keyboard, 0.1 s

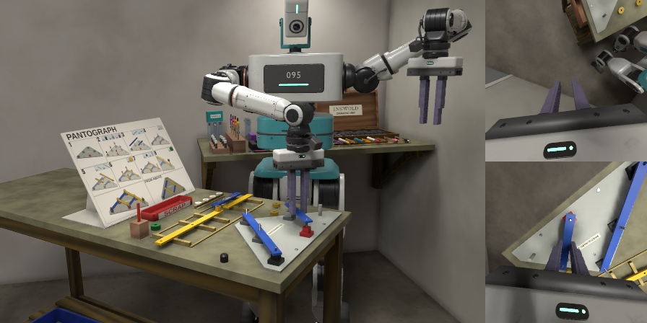R 143 377 1093, 0 100 1, -97 0 -25, 20. L 511 148 1153, 0 100 0, -65 0 76, 27. Base. Camera 435, 0 22 98, 100 2 0

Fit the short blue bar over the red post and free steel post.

R> d1 f3 x20
